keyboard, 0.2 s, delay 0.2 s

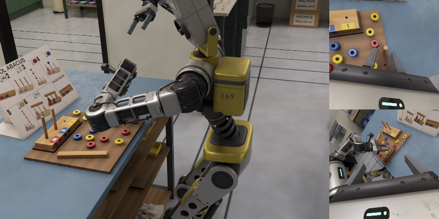R -141 528 1721, -43 58 -69, -59 40 70, 110. L -258 762 1500, -45 81 37, 64 0 77, 38. Base. Camera 885, -1 48 88, 100 3 0

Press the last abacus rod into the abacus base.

L> a2 f5 w2
